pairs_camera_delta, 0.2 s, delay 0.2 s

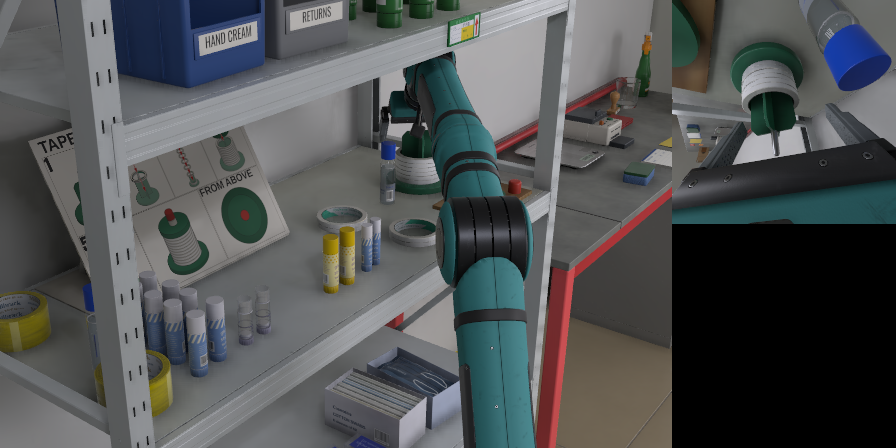R 155 -181 1890, -6 48 87, -99 4 -10, 110. Base. Camera 715, 0 -92 -40

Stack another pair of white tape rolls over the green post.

position x=-64 y=+45 z=-76 rotation rx=-0.2 ry=+4.1 rz=+1.7 | base forward=+0 left=+0 turn_left=+0.0
